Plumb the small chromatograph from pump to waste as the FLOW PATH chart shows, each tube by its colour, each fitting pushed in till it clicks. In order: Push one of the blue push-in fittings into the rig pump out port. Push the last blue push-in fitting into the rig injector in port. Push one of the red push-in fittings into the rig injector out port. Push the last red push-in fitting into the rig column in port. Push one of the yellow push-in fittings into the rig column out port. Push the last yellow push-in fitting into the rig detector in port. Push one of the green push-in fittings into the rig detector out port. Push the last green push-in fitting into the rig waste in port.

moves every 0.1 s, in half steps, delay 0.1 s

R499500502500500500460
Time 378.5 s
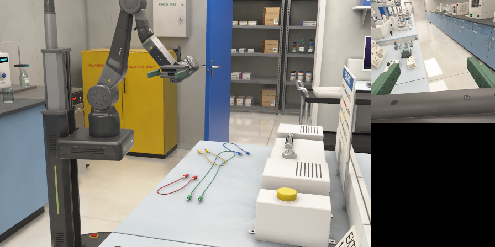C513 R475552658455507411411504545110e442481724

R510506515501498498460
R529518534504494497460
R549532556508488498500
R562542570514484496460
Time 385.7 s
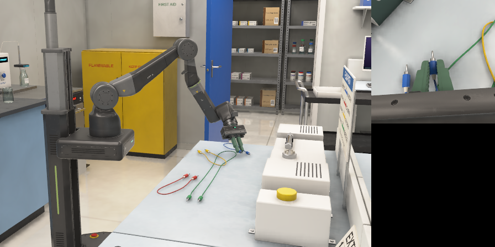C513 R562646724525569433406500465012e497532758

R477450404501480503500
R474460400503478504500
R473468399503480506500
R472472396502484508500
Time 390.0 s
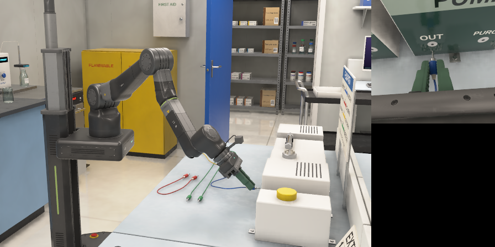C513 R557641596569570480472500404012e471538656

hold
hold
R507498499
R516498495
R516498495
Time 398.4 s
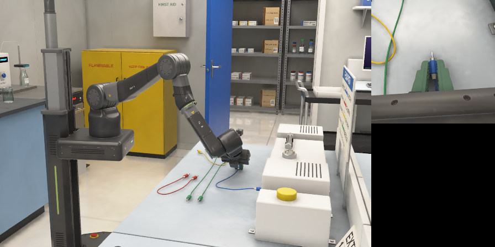C513 R556651681525569568594500465012e487543669

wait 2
R497472494500502500500
R496446482500508500500
R497438471499520502500
R497448467503530504500
R498456462503536504500
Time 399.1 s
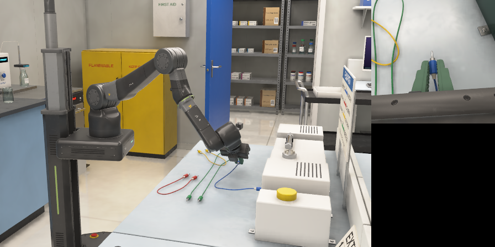C513 R556643678530569566591501458012e483537669

R498464461503538504500
R498472458503538504500
R495478454504538502500
R494482452504536502500
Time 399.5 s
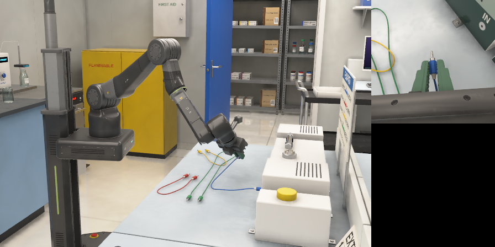C513 R556635669545569557576505435012e477529669

R495486450503536504500
R496488448503538504500
R496492448504538502500
R497498446502538501500
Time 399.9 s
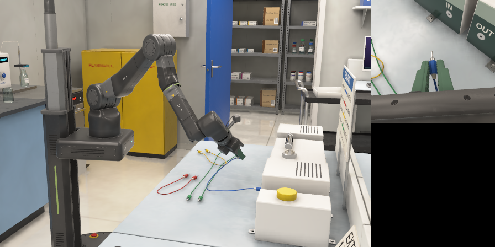C513 R555632657557569545555509417012e472525667

R500502445504538502500
R502502446504538502500
R502506446504538502500
R503508447504536500500
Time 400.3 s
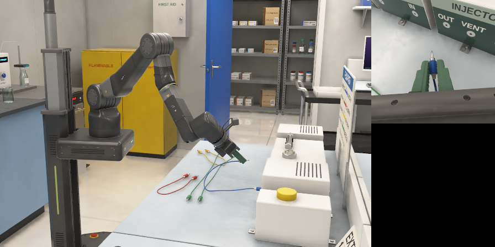C513 R555633645567568529529512405012e470524666

R507510449504536500500
R510512451504538502500
R513514455504538502500
R518516458504538500500
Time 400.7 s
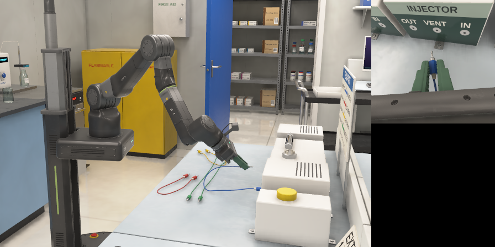C513 R557635633572568512501516401012e472526665

R522516459503536499500
R525516466503528499500
R526514473500518500500
R515508485500510500500
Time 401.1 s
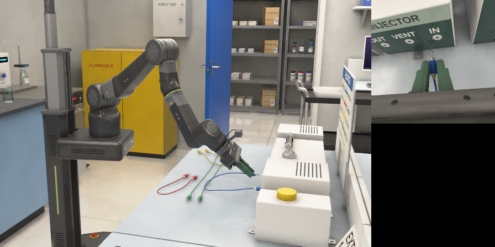C513 R562639624573568496477520405012e476530666

R504500497
hold
hold
R509498500
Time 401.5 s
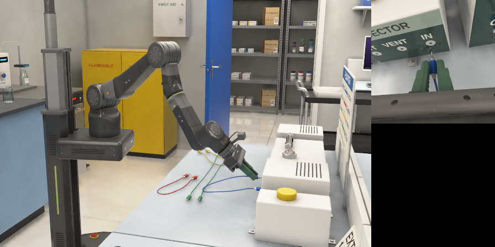C513 R564641622573568493472520406012e478532667

R517498498498500499500
R517498498
R514498499
R512498499
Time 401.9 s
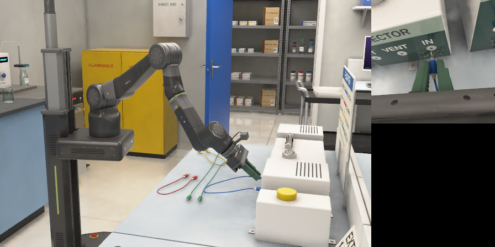C513 R567641621573568493473519406012e479533667

R512498499
R514496499
R518498496
R521498495
